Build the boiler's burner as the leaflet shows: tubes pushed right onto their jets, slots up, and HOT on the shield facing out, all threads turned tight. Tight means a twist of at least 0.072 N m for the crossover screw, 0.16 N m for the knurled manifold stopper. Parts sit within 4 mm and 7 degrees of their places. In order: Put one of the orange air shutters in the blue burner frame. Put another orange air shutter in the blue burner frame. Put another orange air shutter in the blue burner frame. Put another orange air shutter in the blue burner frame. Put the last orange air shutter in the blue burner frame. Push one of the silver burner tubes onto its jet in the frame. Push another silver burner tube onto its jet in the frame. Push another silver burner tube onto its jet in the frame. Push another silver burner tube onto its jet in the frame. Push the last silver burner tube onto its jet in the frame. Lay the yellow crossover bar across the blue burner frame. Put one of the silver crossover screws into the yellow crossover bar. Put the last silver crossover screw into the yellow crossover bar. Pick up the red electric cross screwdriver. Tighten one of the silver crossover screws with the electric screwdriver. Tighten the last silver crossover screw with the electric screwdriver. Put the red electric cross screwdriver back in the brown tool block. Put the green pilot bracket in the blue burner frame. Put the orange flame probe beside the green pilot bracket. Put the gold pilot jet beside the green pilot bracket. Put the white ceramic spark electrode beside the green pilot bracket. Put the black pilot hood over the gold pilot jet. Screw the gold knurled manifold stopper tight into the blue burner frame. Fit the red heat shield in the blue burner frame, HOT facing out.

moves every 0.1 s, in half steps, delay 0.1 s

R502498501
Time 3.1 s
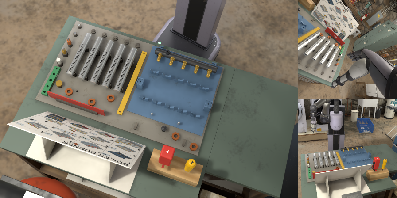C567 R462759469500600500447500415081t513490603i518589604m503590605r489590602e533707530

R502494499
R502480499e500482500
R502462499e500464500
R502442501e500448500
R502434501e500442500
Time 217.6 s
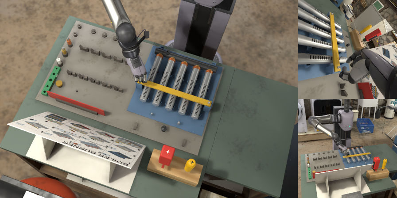C567 R503809400500600496543496410008t515525591i515554592m505536562r492534555e467744487

R507498498500500500500 B500539500
B501551499
B501558499
B501557499
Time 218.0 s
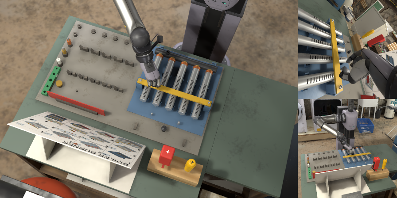C567 R522809393500600496543496410008t515525591i515554592m505536562r492534555e484744481

B500549500
B500536500
B500520500
hold
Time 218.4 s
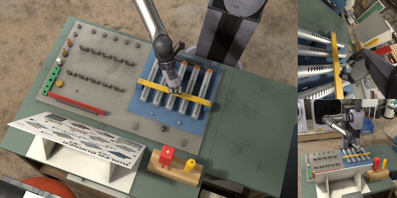C567 R537809387500600496543496410008t515525591i515554592m505536562r492534555e499744476

hold
hold
hold
hold
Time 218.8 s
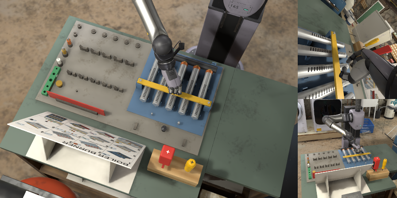C567 R536809388501600495543496410008t515525591i515554592m505536562r492534555e499744476

hold
hold
hold
hold
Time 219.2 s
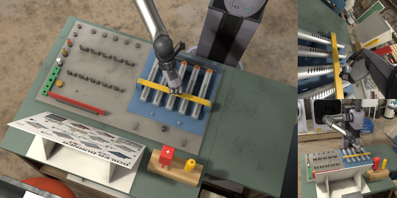C567 R536809388501600496543496410008t515525591i515554592m505536562r492534555e499744476

hold
hold
Rt500497504i499504505m500501504r500499501
Rt500487512i499515512m499505521r500498513
Rt499474513i501527512m497525537r498513537
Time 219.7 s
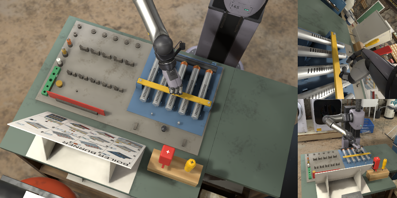C567 R536809388501600496543496410011t515523593i514557596m506536565r492533556e499744476

Rt500472509i503528506m497545536r498540545
Rt499477502i504517501m497542522r497553531
Rt498488499i503508499m501530506r500542511
Rm502515500r500522499
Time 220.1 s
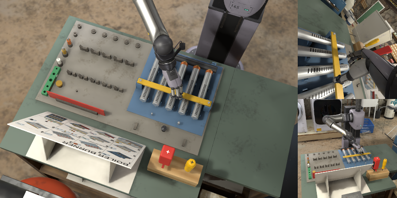C567 R536809388501600496543496410078t514493604i517587605m502579606r489575604e499744476

Rt499498499r500510498
hold
Rm500501500e506476493
Re512456487
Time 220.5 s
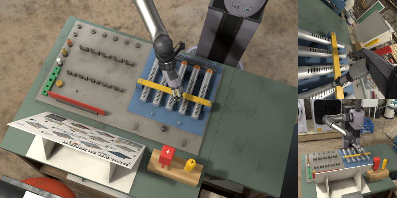C567 R536809388501600496543496410081t513490603i517588605m504590605r489590602e499743476

Re521436479
Re525430478
Re531428474
Re533432474
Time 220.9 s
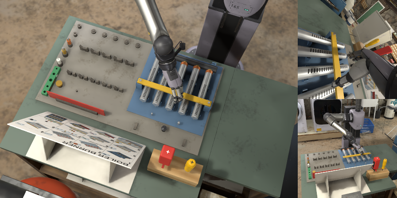C567 R537809388501600496543496410081t513490603i517588605m503590605r489590602e503733472

Re532438476
Re533446474
Re532454476
Re529460479
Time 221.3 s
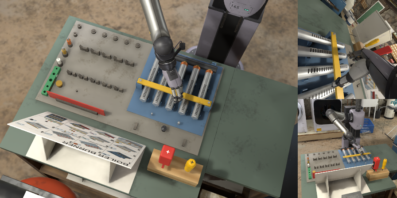C567 R536809388501600496543496410081t513490603i517588605m503590605r489590602e508724468

Re526468483
Re521474485
Re518478487
R502496501t500507502i500495501m500495500r500494500
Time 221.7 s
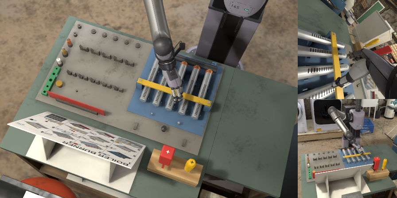C567 R536809388501600496543496410081t513490603i517588605m503590605r489590602e512719465

R501490498500502500500i500495501
R502482494501506496500t500506501m500495500r500494500
R500472485503518490500i500501499m500495500r500497500
R498464472504532485500r500498500
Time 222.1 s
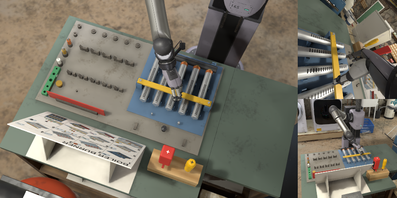C567 R536808387501600496541496409073t513496605i517580607m504585605r489584602e513717465

R494462457507550475500i500503498m500498500
R492464443508566467500i500503498
R491466433506578458500i500504498
R490470428503586455500t500505501i500506499m500499500
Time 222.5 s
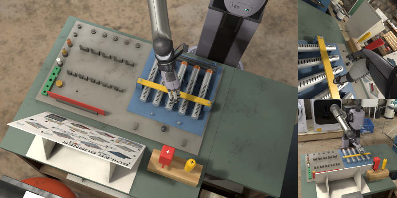C567 R535802380515599497514495401071t513497604i517579607m504582605r489582602e518713461

R490472428497588453500t499500500i501504498m499500500
R492474429491590454500t500499500m499500500
R491474431484590456500t500498500m500501500
R493474431477590456500t500499500i500499500e543492460
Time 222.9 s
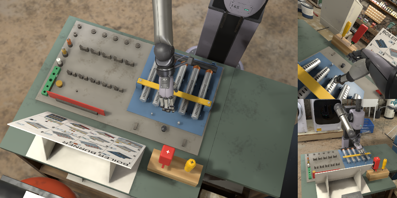C567 R534798368535592484465497406072t512498605i518582605m503581605r489582602e525711454

R495474432472590461500m501500500e541498458
R497476432469590464500e545502455
R497476432463590468500e551508446
R499478433460590472500e560514438
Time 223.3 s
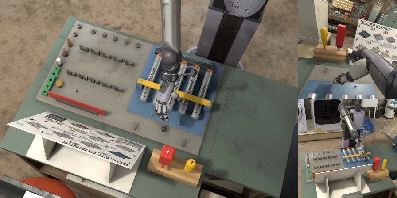C567 R533793356539579452424497435072t512497605i518581606m504582605r489582602e532710447

R501478432457590477500e568524430
R504478430455590483500e576536424
R504478430453590490500
R508478431454588495500
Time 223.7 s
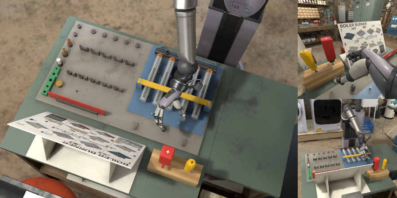C567 R531789344515560421402498480072t512497605i518581606m504582605r489582602e543715436

R508480438456580500500
R509484446464568502500
R507488462472550502500
R505492476482534503500
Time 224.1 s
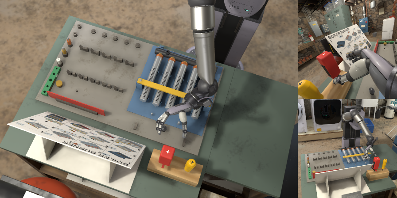C567 R531786333479540411403499523072t512497605i518581606m504582605r489582602e554727425

R503494488489518501500
hold
hold
hold
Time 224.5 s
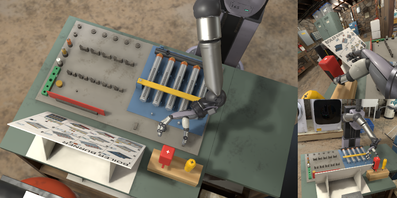C567 R531785331469535412406501534072t512497605i518581606m504582605r489582602e557731423

hold
hold
hold
R501496502
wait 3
R502498501
R499500496
